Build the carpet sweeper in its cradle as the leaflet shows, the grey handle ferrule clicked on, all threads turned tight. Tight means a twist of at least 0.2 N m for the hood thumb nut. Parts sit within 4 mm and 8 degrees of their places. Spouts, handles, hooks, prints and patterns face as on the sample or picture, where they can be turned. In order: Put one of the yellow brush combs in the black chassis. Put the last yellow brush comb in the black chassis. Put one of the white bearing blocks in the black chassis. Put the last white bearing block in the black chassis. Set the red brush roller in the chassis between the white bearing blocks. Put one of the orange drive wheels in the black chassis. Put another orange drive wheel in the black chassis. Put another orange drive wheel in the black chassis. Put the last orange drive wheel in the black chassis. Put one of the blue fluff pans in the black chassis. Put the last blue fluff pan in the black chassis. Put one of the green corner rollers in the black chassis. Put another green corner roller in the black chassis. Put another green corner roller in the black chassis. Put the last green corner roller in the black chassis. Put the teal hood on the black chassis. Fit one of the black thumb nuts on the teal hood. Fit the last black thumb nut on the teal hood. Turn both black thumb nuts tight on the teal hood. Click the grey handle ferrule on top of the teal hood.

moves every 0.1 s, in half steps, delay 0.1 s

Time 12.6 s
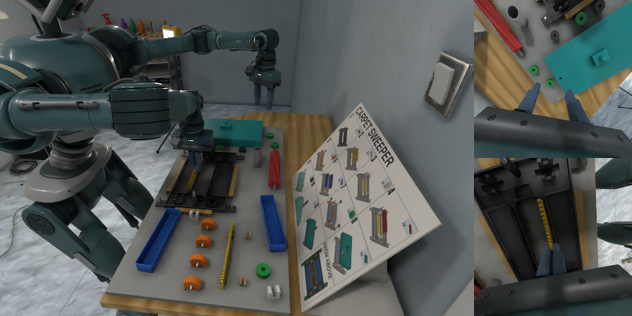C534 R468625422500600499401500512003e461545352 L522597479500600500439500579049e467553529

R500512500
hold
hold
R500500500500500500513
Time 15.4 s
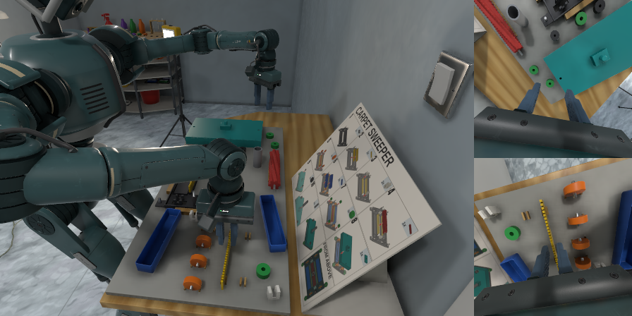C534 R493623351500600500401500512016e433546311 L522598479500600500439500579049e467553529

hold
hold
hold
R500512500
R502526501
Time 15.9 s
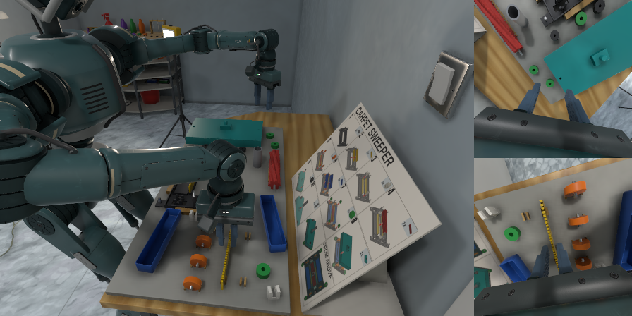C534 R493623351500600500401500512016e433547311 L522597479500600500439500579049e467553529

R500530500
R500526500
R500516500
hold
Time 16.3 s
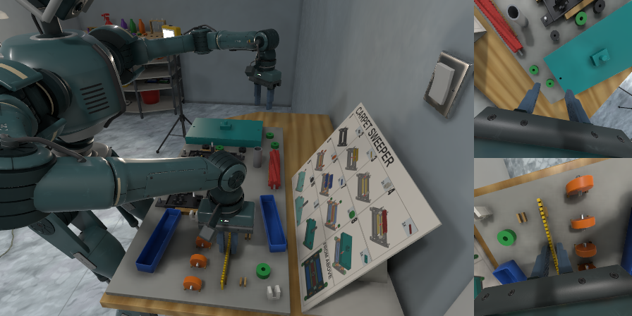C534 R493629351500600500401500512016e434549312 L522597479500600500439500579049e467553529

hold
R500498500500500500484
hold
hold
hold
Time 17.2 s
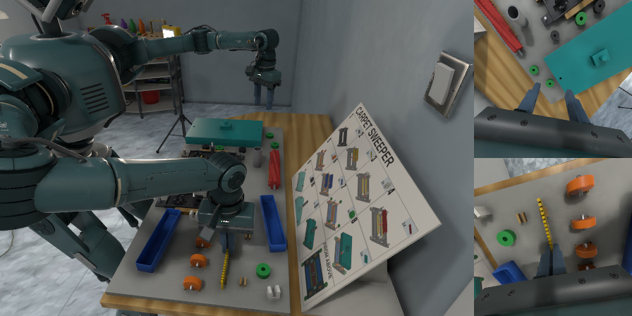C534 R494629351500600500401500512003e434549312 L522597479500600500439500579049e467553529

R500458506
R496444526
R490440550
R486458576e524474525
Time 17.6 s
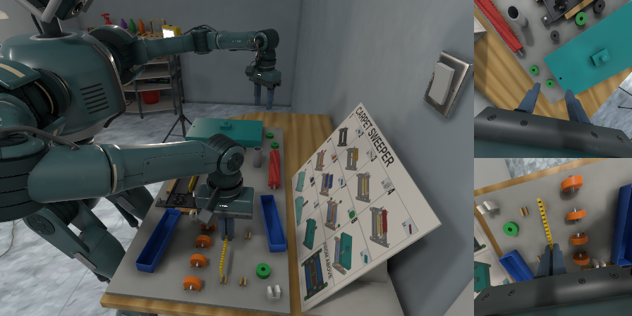C534 R493619355500600500401500512003e434546312 L522597479500600500439500579049e467553529

R483482595e537480537
R480496602e543488543
R480500602e546490551
R480502602
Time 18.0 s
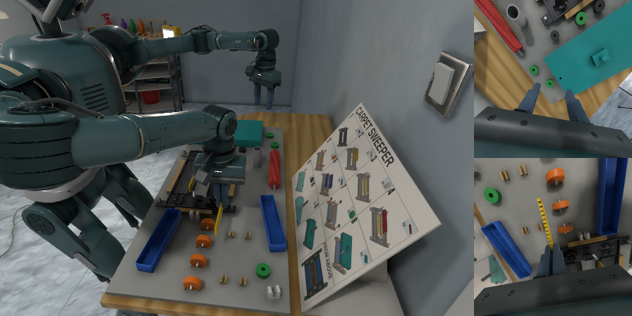C534 R489615376500600499401500512003e441542319 L522597479500600500439500579049e467553529

R481500600
R481500600
R480500602
R481500600
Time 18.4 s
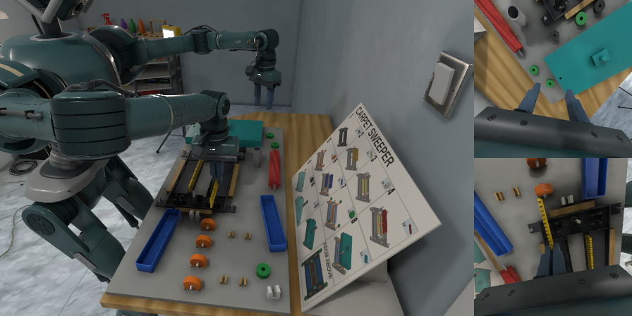C534 R485616399500600499401500512003e451541332 L522597479500600500439500579049e467553529

R482502596
R487512581e527502567
R489524558
R494530532
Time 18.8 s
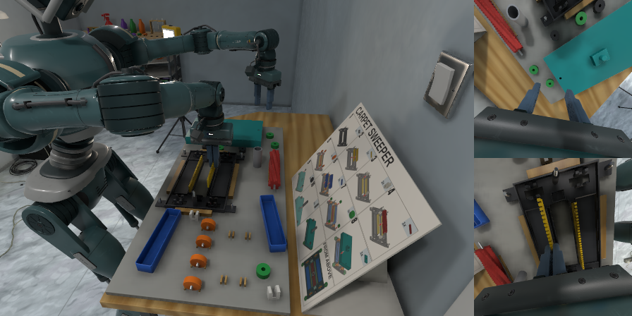C534 R482617418500600499401500512003e459541348 L522597479500600500439500579049e467553529

R497530512
R499518502
hold
hold
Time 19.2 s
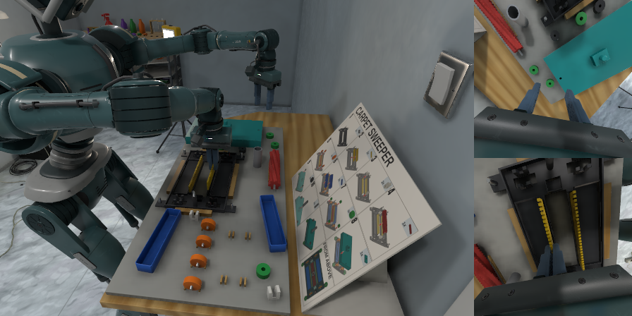C534 R481622421500600500401500512003e461544353 L522597479500600500439500579049e467553529

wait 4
R501510498
R501518498
R500518500
R498514499498500499500
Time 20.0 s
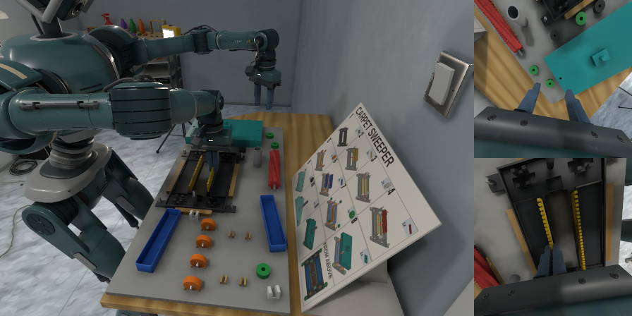C534 R481624421500600500401500512003e461545353 L522597479500600500439500579049e467553529

R498512499
R500510500
R500506500
R500504500
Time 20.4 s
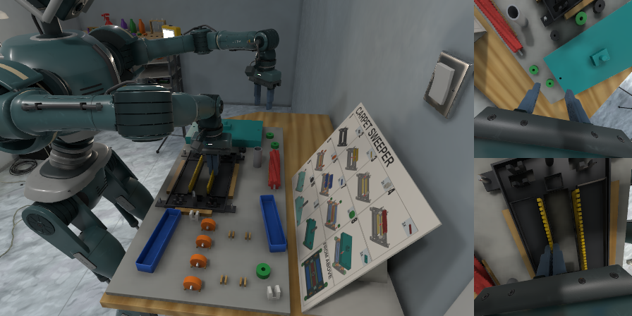C534 R481627421501600499401501512003e461546353 L522597479500600500439500579049e467553529

hold
hold
R500502500499500502513
hold
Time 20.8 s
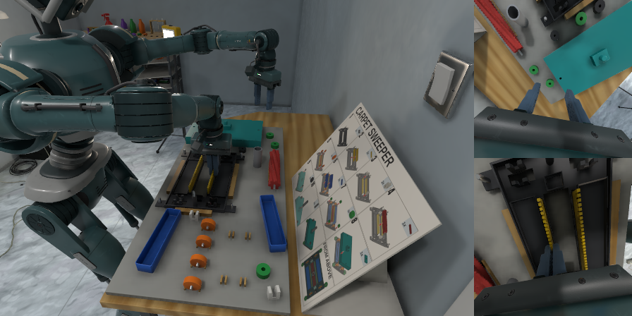C534 R481627421501600499401501512003e461547353 L522597479500600500439500579049e467553529

hold
hold
R501490498
R502470496
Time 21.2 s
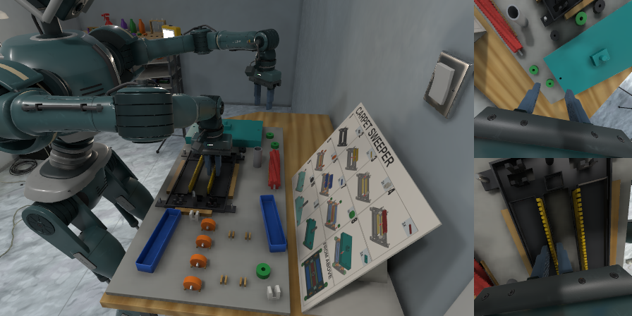C534 R481627421500600499401500512016e461547353 L522597479500600500439500579049e467553529

R508462480500498500518
R518470451500496500500
R528484427500496500500
R534494410500494500500
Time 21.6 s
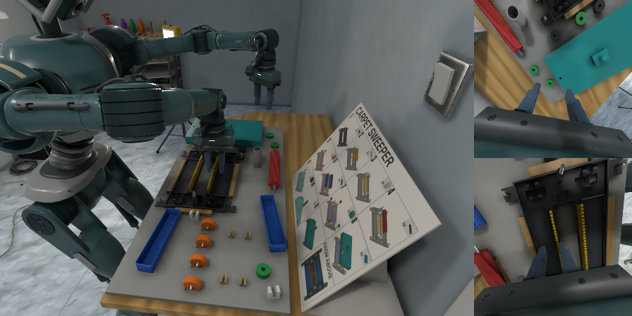C534 R484621413500600499401500510030e459544348 L522597479500600500439500579049e467553529

R538500401500492500500
R539500399500492500500e465496436
R539500399500492500500
R538500401500494500500
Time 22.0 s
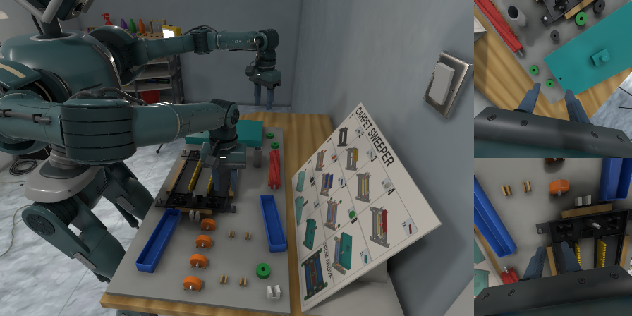C534 R492620392500600500400500505034e452543333 L522597479500600500439500579049e467553529

R536502400500494500500
R538500401498492499500
R538500401498492499500
R538500401500492500500
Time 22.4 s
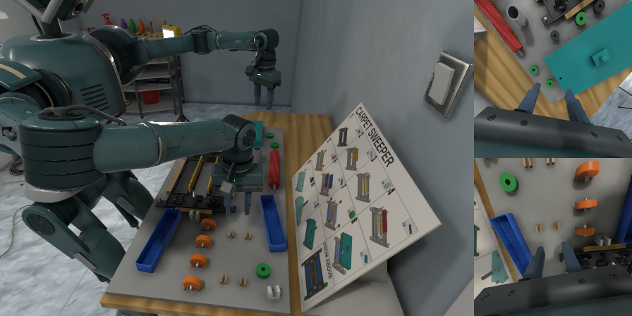C534 R500620369500600500400500499034e445545323 L522597479500600500439500579049e467553529

R539500399500492500500
R539500399500492500500
R538500401498492499500
R538500401498492499500e497508497
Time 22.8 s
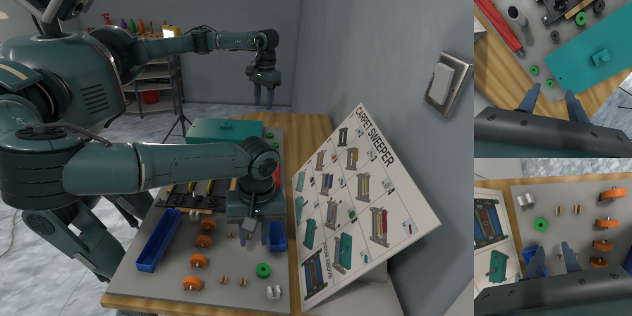C534 R508620347500600501400500493034e441548318 L522597479500600500439500579049e467553529

R535500408500494500500e503504503
R529502423500494500500
R520508446
R511516472498498499500
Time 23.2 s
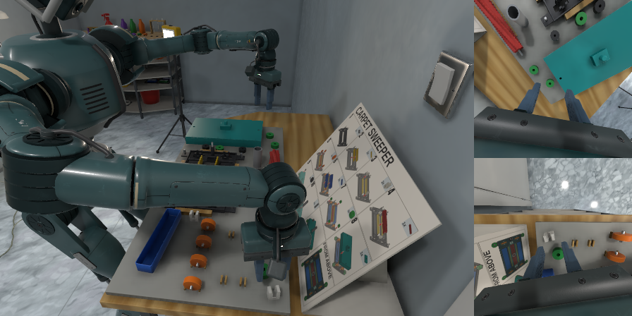C534 R515620328500600501401500489034e441550318 L522597479500600500439500579049e467553529

R505518489
hold
hold
hold
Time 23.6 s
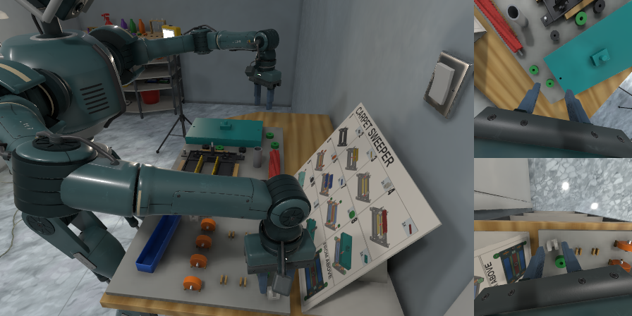C534 R516623326500600500401500488034e442552319 L522597479500600500439500579049e467553529

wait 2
R501512503
R502522505
R501526503
R500524500
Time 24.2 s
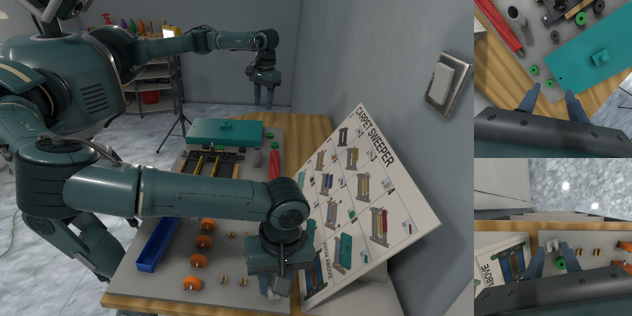C534 R516625326500600500401500488034e443553319 L522597479500600500439500579049e467553529

R500514500
hold
hold
R499500502500500500466
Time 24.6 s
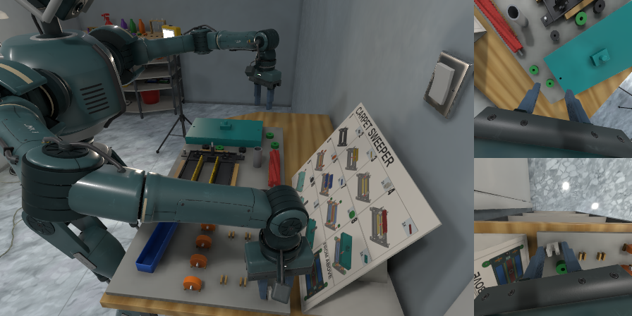C534 R516629326500600500401500488034e443555320 L522597479500600500439500579049e467553529

hold
hold
hold
hold
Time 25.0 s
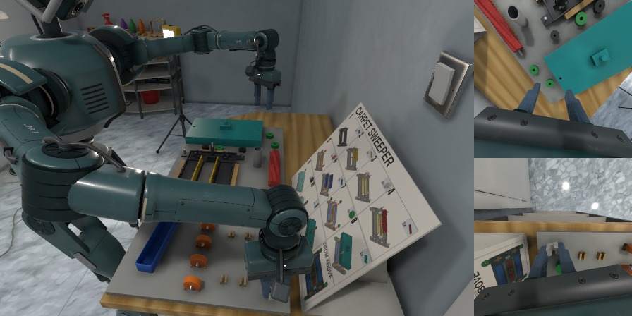C534 R516629326500600500401500488021e443555320 L522597479500600500439500579049e467553529

hold
R500488500
R499466502
R495448517
R487438542500502500500
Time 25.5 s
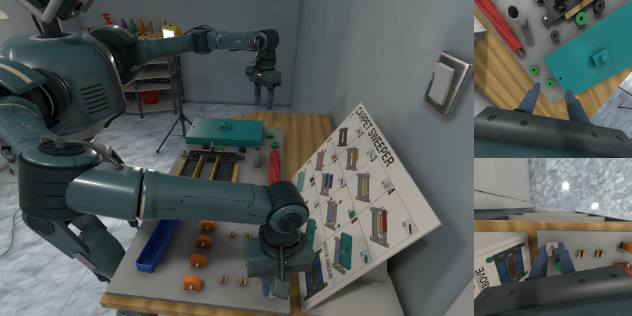C534 R516625326500600500401500488021e443553319 L522597479500600500439500579049e467553529

R478448569500504500500
R469474591500506500500
R466494600500506500500
R465500602502506501500e508482512
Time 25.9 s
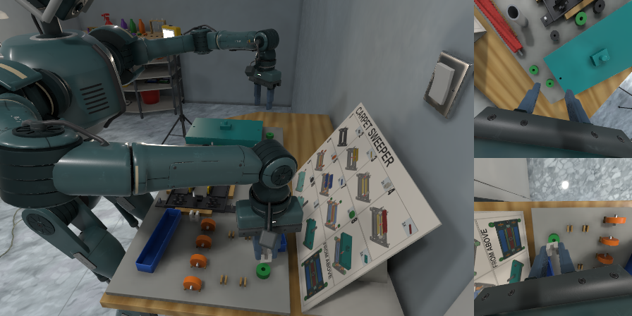C534 R511615341501600500400501491021e441547318 L522597479500600500439500579049e467553529

R464500604502506501500
R464500604500506500500
R467500603500506500500
R465500602502506501500
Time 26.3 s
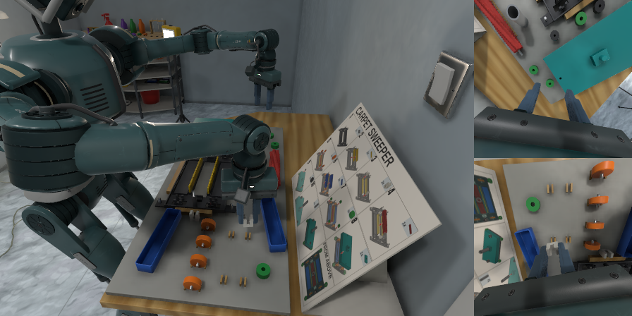C534 R504615364501600499400501495021e443544321 L522597479500600500439500579049e467553529

R465500602502506501500
R465500602500506500500
R464500604500508500500e534488555
R465500602502508501500e533488561
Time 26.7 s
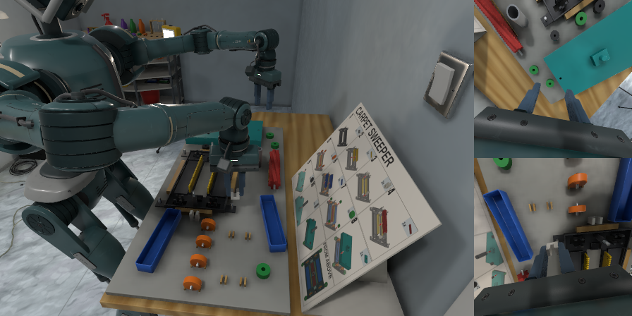C534 R496615387501600499400501500021e450542330 L522597479500600500439500579049e467553529

R465500602502506501500
R465500602500506500500
R465500602500506500500
R465500602500506500500
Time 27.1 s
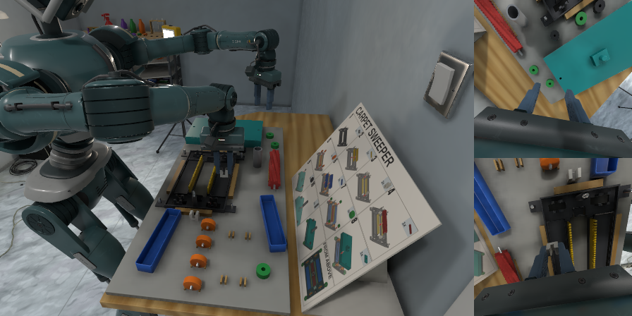C534 R489615410500600499400500505021e457540344 L522597479500600500439500579049e467553529

R466500600500506500500
R467500601500506500500
R469506593502506501500e510500582
R474518576
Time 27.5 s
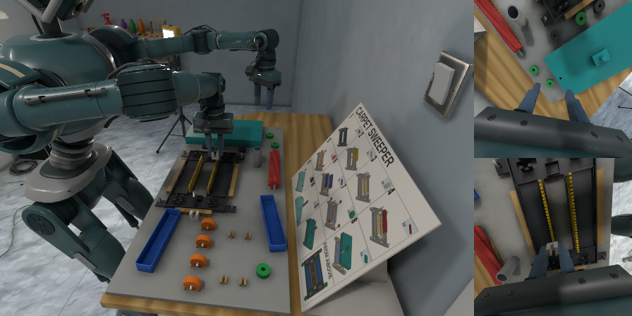C534 R482615432500600498401500510021e463541363 L522597479500600500439500579049e467553529

R484528550501502498500
R493534523
R498526506
R501512498
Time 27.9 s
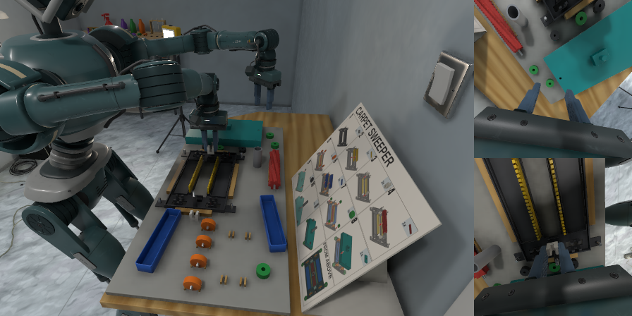C534 R478621444501600499401501512021e464543374 L522597479500600500439500579049e467553529

hold
R500500500
hold
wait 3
R499508502501500503500
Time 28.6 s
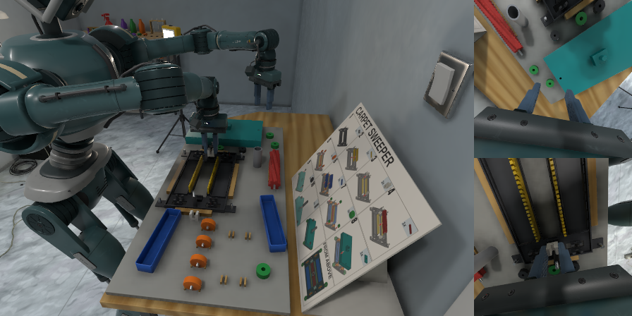C534 R478623444501600499401501512021e464544374 L522597479500600500439500579049e467553529

R498514504
R499516502
R500514500
R498512499
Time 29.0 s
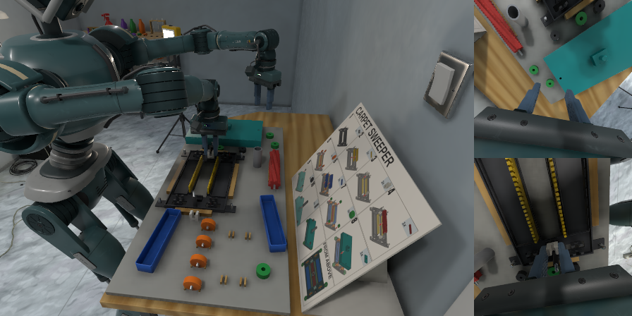C534 R477625445500600499401500512021e464546375 L522597479500600500439500579049e467553529

R498512499
hold
hold
R500502500500500500513
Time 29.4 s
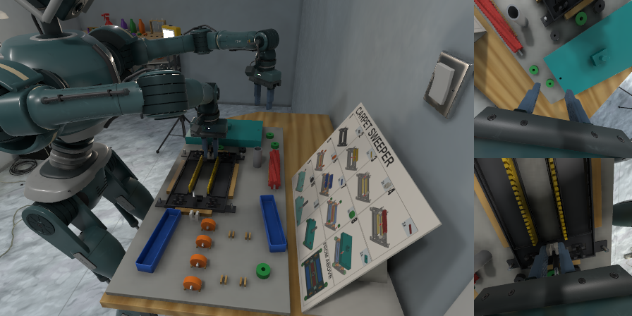C534 R477627445500600499401500512021e464547375 L522597479500600500439500579049e467553529

hold
hold
hold
R500496500 L501500498500498500500
